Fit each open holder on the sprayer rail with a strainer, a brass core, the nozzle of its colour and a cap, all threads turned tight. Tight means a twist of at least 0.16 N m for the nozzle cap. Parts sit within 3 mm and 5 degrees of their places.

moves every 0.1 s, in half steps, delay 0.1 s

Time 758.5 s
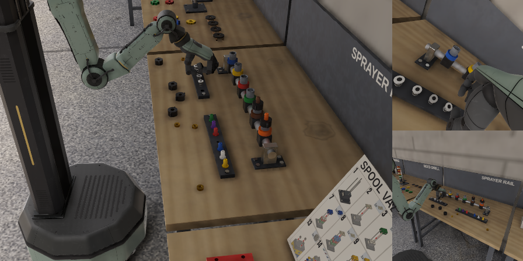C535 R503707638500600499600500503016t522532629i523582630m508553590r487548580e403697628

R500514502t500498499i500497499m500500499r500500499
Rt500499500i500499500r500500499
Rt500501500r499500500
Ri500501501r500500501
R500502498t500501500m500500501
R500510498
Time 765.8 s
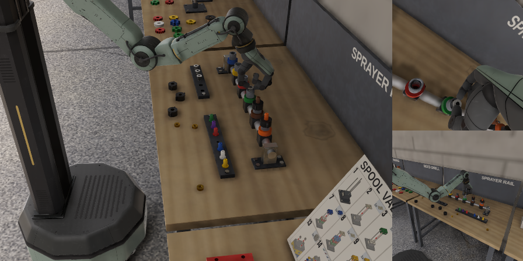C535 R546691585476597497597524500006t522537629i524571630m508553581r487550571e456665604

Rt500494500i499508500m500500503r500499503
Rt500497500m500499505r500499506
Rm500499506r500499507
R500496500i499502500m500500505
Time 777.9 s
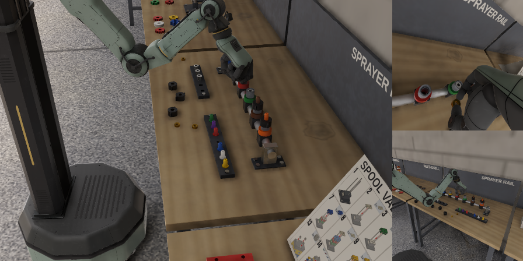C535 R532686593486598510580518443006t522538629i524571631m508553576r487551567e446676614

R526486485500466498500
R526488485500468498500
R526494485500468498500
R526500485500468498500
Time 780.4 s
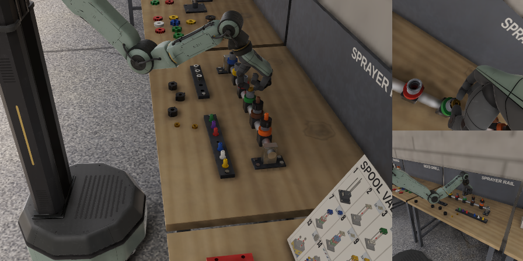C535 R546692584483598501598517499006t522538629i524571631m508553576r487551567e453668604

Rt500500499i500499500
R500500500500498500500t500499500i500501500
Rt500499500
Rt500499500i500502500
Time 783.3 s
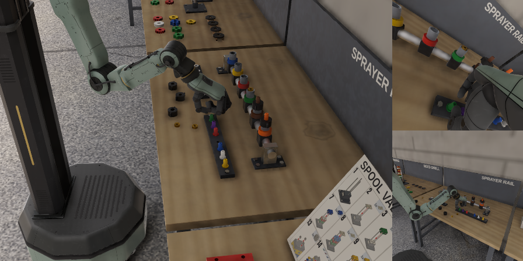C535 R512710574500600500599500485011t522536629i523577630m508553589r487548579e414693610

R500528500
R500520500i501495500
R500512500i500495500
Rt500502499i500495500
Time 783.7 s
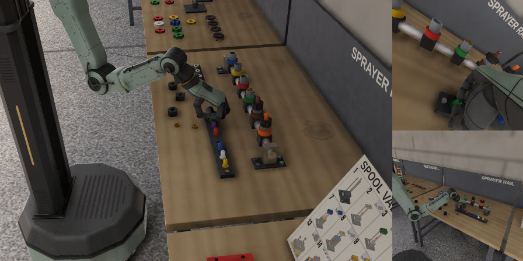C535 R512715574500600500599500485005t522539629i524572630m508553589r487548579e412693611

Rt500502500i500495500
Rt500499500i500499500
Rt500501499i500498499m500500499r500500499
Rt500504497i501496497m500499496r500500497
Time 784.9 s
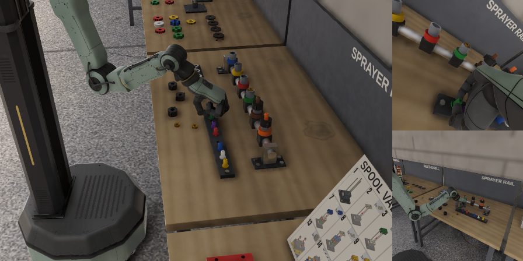C535 R512711574500600500599500485000t523541628i525568631m508552580r487549571e413693610

R548414513500494500500m500501497r500501497
R569422520500492502500
R584436525500490502500
R592448529500488500500m500501499r500502499
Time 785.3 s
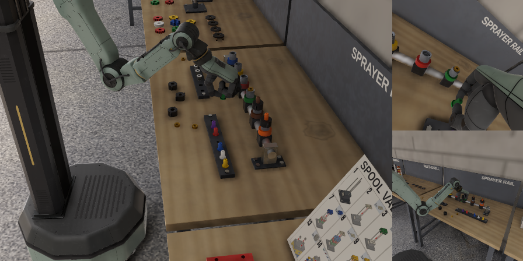C535 R524693578500600500599500490000t523541628i525568631m508553576r487550568e427687606

R590464529500488498500
R583478525500490498500
R560492518500494498500
R535502510500496498500
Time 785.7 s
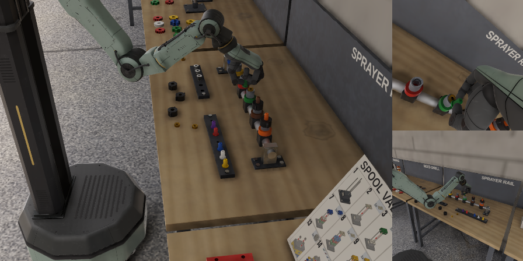C535 R543686584499600500600501498001t523541628i525568631m508554576r487552567e444676604

R515504505
hold
hold
hold
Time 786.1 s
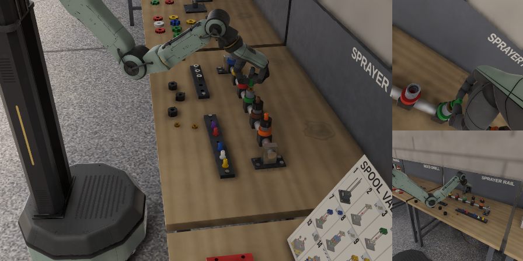C535 R546687585500600500600500499001t523541628i525568631m508554576r487552567e447674604

R500506498499500494500
R503508497500500490500
R500508498
R500508500
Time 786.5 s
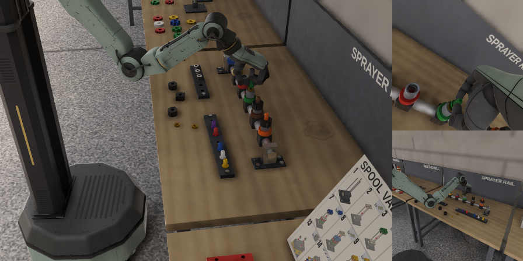C535 R546688584504600500600496499001t523541628i525568631m508554576r487552567e445676605

R500510500
R500508502
R500506500
R500504500
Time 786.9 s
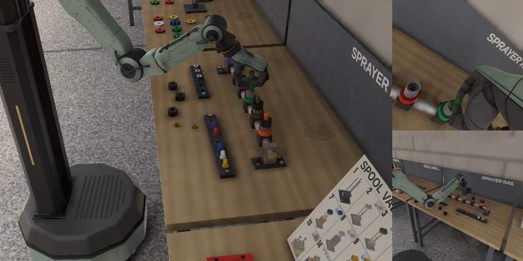C535 R546690584504600500600496499001t523541628i525568631m508554576r487552567e443677605

hold
Rt500505499i501494497
hold
hold
Rt501502499i501497498
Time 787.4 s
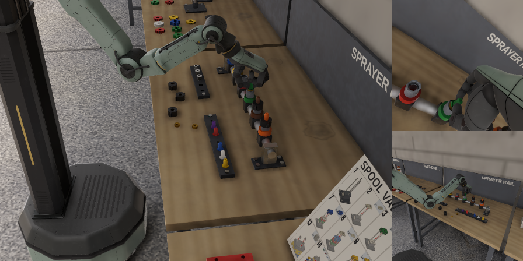C535 R546690584505600500600495499001t522541628i525567631m508554576r487552567e443677605

R500502500500498500500t501500500i500499500
Rt500499500i500501500
hold
Rt500499500i500501500
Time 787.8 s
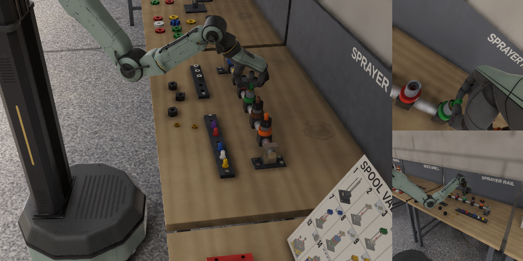C535 R546690584505600500600495500003t522540628i524569631m508554576r487552567e443677605

Rt500499500i500501500
Rt500494501i499506500m500500501r500500501
Rt500493500i499510499m500499506r500498505
Rt500495500i499507500m500499507r500499506
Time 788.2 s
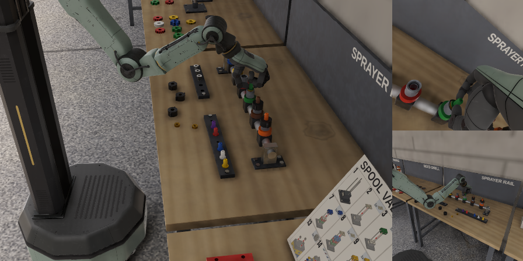C535 R546690584504600500600496500008t522536629i524572631m508554576r487552568e443677605

R500496500t500500499m500500507r500499506
R500484500t500502500m500500507r500499506
R500470500t500499500i500503500m500500506r500498505
R491464502t500494501i499506500m499499505r500498504
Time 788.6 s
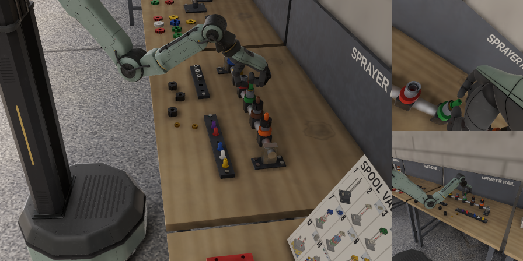C535 R546688584505600500600495500012t522534628i523578631m508553586r487550576e444676605

R477466503t500491500i499509499r500499503
R446476504500504500500t500491501i499509500
R416488508500506502500t500494500
R401500510499508504500
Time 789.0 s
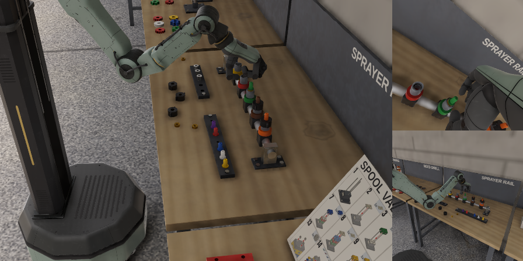C535 R538682585505600500600495498026t522525629i522588630m507552589r487548580e442677604

R397510509501508504500
R395518509501506504500
R395524509501506504500
R397530509501508504500
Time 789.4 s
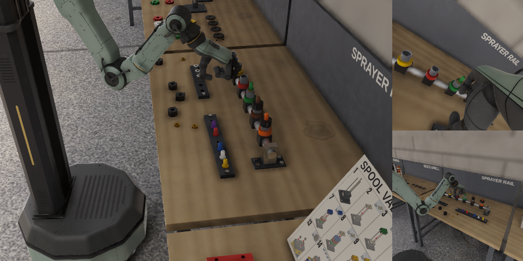C535 R518683587504600500600496493029t522523629i522589631m507552589r487548580e428687608

R399534510501508504500
R402540508501506504500
R406548507501506504500
R412560509501506504500
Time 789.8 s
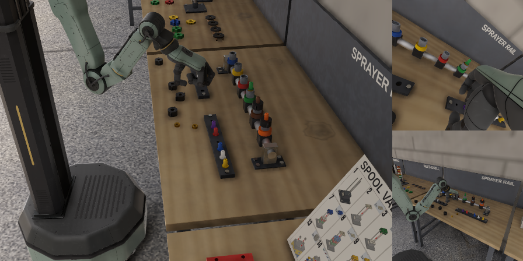C535 R494692589503600500599497487029t522523629i522589631m507552589r487548580e410695614

R422568509501506504500
R441572507
R460570503500502502500
R479554501500502502500
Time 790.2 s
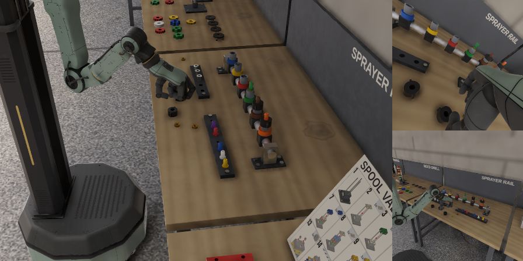C535 R478706590501600501599499484029t522523629i522589631m507552589r487548580e388699624

R492534500
R498516500
hold
hold
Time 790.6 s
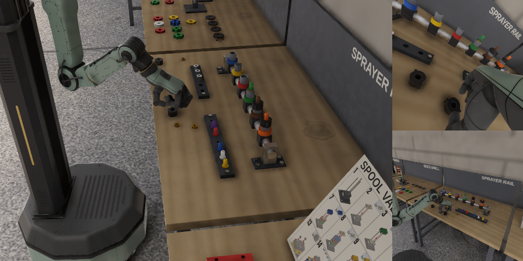C535 R476713590500600500599500483029t522523629i522589631m507552589r487548580e382699628

R502512500
R502524500t500502500i500498500
R500530500t500505500i500495500
R500528500t500505500
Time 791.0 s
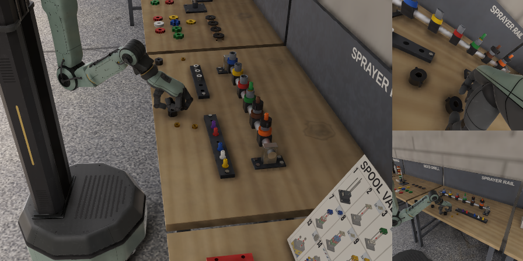C535 R477716590500600500599500483027t522524629i522588631m507552589r487548580e381699628

R500520500t500505500i501495500
R500512500i501495500
R500506500i501495500
R500502500t500502500i500495500
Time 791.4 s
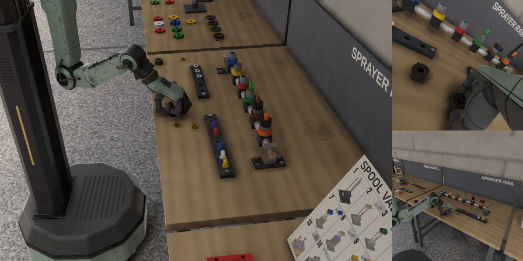C535 R477720590500600500599500483019t522530629i523582631m507552589r487548580e379699630

Rt500499499i500499499r500500499
Rt500502498i500497498m501500497r500500497
Rt501506498i501494497m501500496r500500496
hold
Rt501507499i501493498m500500496r500500497
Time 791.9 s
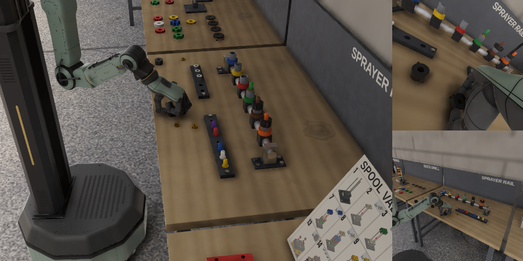C535 R477720590500600500599500483018t522530628i523580630m508552588r487549578e378699630

Ri501492498m500500496r500500497
R500498500m500500496r500500497
R500486500m500500496r500500497
R504468499m500500496r500501497
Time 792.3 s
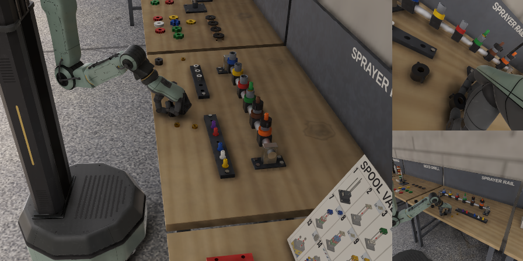C535 R477720590500600500599500483016t523531629i523580630m508552582r487549574e378699630

R515440497
R530418496500498500500m500501497r500501497
R550414495500496500500
R569420495500494502500
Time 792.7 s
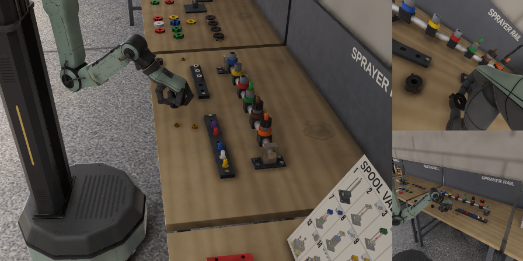C535 R479711590501600500599499483016t523531629i523580631m508552578r487550571e387699625

R582432492500494502500m500501499r500501498
R590440492502494500500
R596450491502494498500
R600456492500494498500
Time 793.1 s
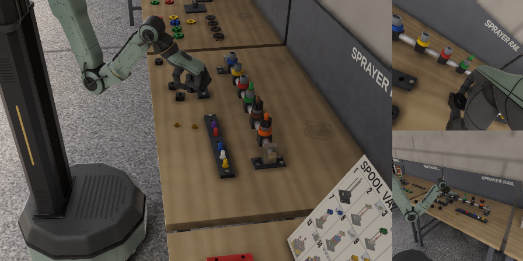C535 R494694588500600500599500487017t523531629i523580631m508554576r487550568e410694614

R603464491500494500500
R603470491500492498500
R605476491498492498500
R605482491498494498500
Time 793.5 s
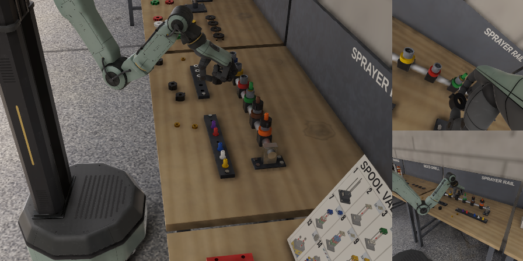C535 R517685587499600501600501492017t523531629i523580631m508554576r487551567e431685607

R596488491498494498500
R586496493499494496500
R561504495
R534508495500498498500
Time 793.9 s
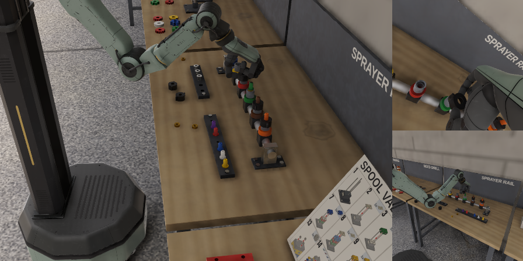C535 R541681585499600500600501498017t523531629i523580631m508554576r487551567e446675604

R513506497
R502504498
hold
Rt499506497r500501500
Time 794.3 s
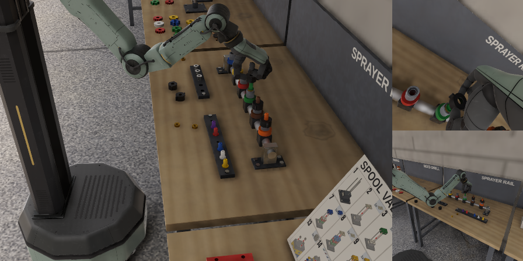C535 R545683585499600501600501499017t523531629i523580631m508554576r487551567e448673604

hold
R500506500
R502514498
R502520498
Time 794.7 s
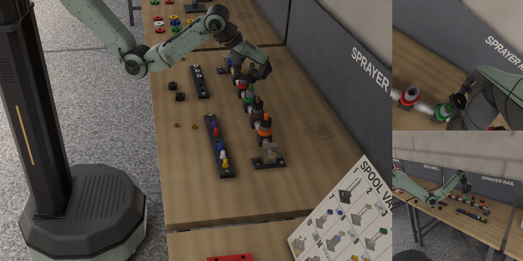C535 R545683585500600500600500499017t522532628i523580631m508554576r487552567e448673604

R500520500
R500522500
R500522500
R500520500
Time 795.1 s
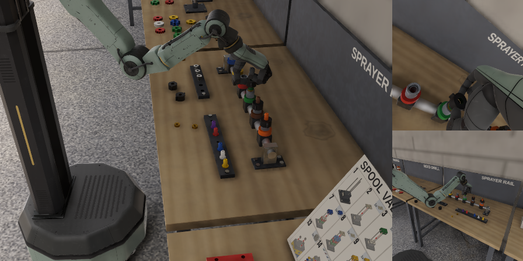C535 R546687584500600500600500499017t522532628i523580631m508554576r487552567e446674604

R500518500
R500516502
R500514502
R500510500
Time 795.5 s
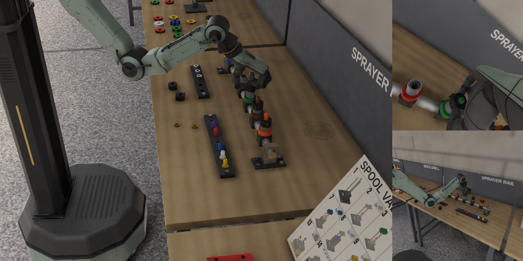C535 R546691584500600501600500499017t522532628i523580631m508554576r487552567e445676605

R500506500
R500504500
hold
hold
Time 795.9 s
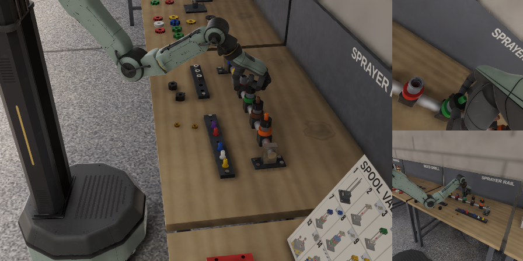C535 R546693585500600500600500499017t522532629i523580631m508554576r487552567e444676605

Rt500503499i501496498
R500500500500498500500t500500501i500499500
Rt500499500i500501500
hold
Rt500499499i500501500
Rt500498500i500501500
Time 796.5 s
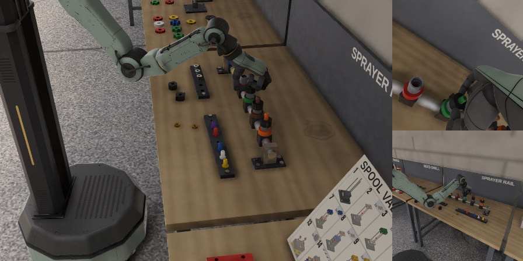C535 R546693585500600500600500500019t522530629i523582631m508554576r487552567e444676605

Rt500494500i499505500m500500501r500500501
R498496498500502500500t499491502i499510499m500499506r500498505
R495488497t497490507i498511505m500498509r500497508
R491484496t497490513i498509510m500498509r500497508
R489482495t498491515i498509516m500500507r500499507
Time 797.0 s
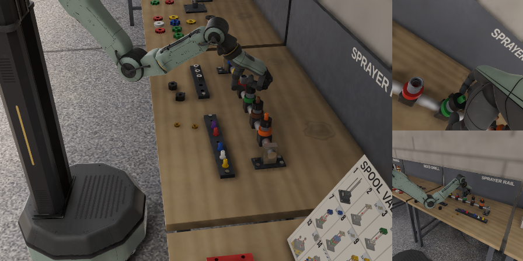C535 R545693584500600500600500499030t522523630i522589631m508553579r487550570e444676605

R489484495t500490513i499508514m500500505
R489486495t502490507i500510508r500500503
R487488493i500508503
R484494490t500496500
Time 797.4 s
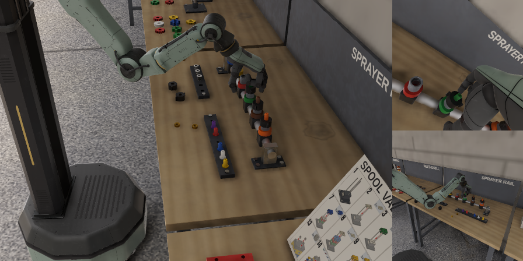C535 R543689583500600500600500499051t520508648i519604649m508552589r487548579e444676604

R480498489t499497500
R477500491
R475500492t499499500
R477498493
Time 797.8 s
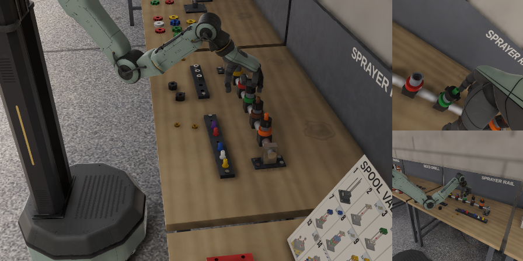C535 R538688581500600500600500499058t520504649i519609650m508552589r487548580e441678603

R479498493
R474500496
R469502501i500499500
R467500511
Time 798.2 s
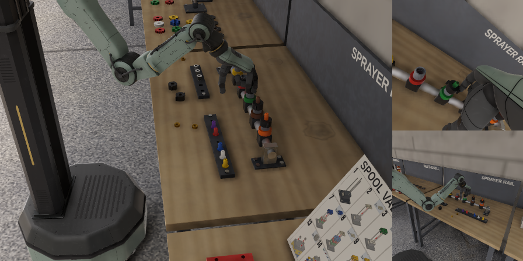C535 R533688579501600500600499499059t519504649i519611650m508552589r487548580e438680603

R468500523i501496500
R477502536i502496501
R492502543i503497501
R508502545
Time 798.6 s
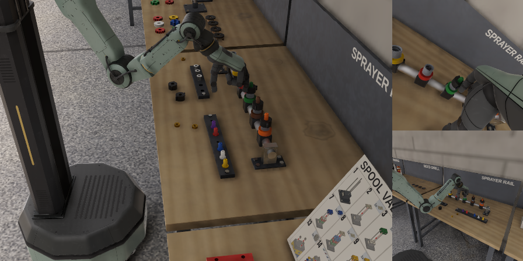C535 R527688583501600500600499498057t519504649i518607650m508552589r487548580e434683605

R520500539
R533500528i501503500
R540500515i501505499
R541502499
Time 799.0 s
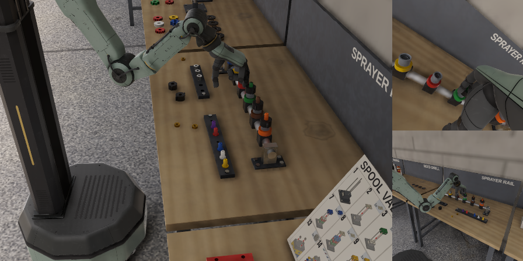C535 R530688591500600500600500499056t519504649i520604651m508552589r487548580e435683609

R537502484i500506499
R527500469
R515500460i498505500
R500500457
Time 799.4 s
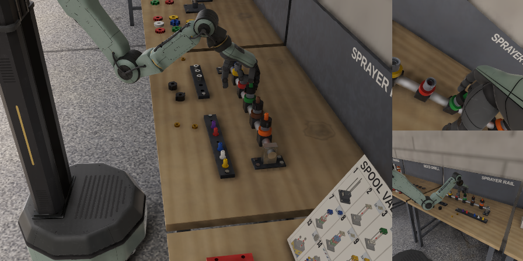C535 R538688589500600501600500500058t519504649i521609650m508552589r487548580e441679607

R487500460
R474500470i498499500
R464500479i498498500
R460500497i498496500
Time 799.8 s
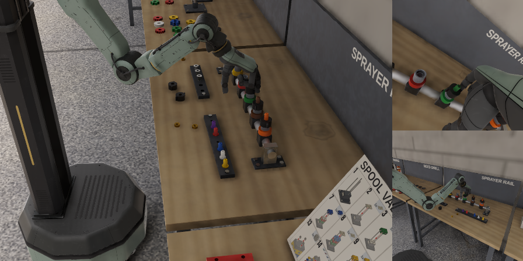C535 R536688580500600501600500500060t519504649i520613650m508552589r487548580e440679603

R460500513
R469500528i500495500
R481502537i502495500
R496502544
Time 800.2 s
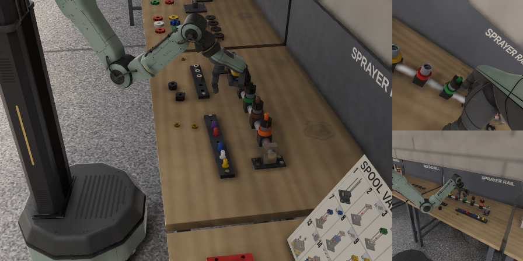C535 R528688581501600500600499498059t519504648i517610649m508552589r487548580e434683604

R508502545i503500500
R524502538i502502501
R535502526i502503501
R541500511i501506500
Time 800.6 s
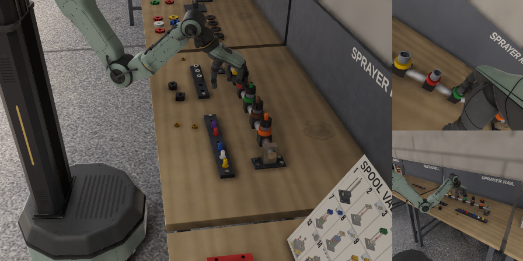C535 R528689590500600500600500499055t519504649i519603650m508552589r487548580e434684608

R542500495
R535500479i500506499
R526500467i499506499
R511500459
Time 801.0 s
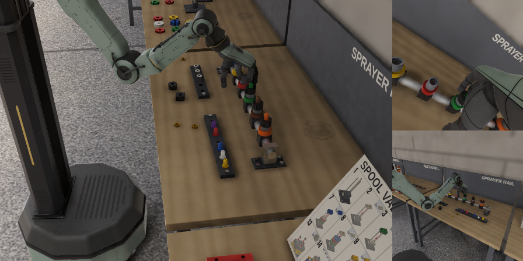C535 R536689591500600500600500499057t519504649i521606650m508552589r487548580e440680608

R497500458i498503500
R487500466
R481500475i498499500
R479502485
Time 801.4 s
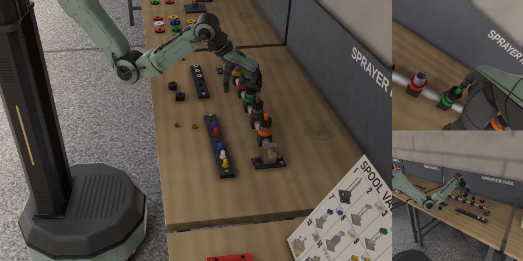C535 R537689582500600501600500499060t519504649i520613650m508552589r487548580e440679604

R479500493i499497500
R480500499i499496501
R481500502i499493501
R483500504i499489502
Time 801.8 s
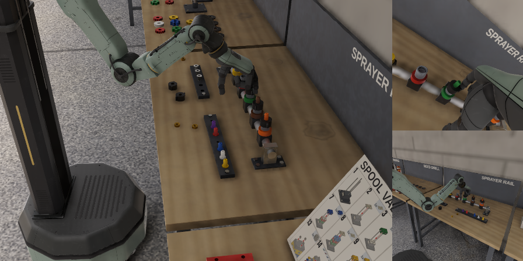C535 R533689580500600500600500499062t519504648i519618649m508552589r487548580e438680603

R483500502i500485502
R487500503i501482502
R489500504i502479502
Ri502477502
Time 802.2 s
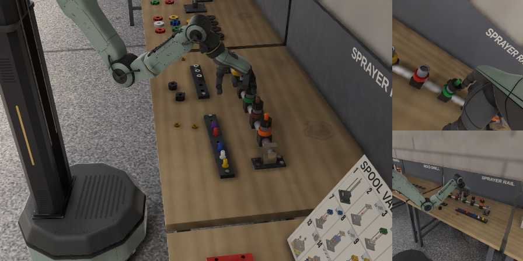C535 R532689580501600500600499499064t519504648i518621648m508552589r487548580e436681604

Ri503475503
Ri503477502
Ri504476502
Ri504475502
Ri504474502
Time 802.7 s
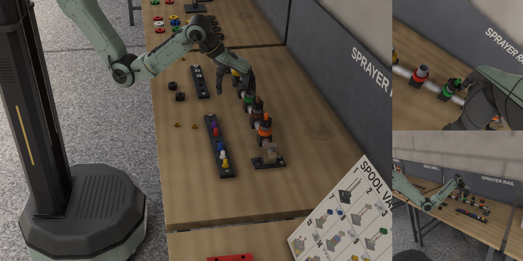C535 R532689580501600500600499498061t519504648i518615649m508552589r487548580e436681604

R491500504i504473501
R500500500i504472501
R509500496i504472501
R512496494i503474500
R510492492
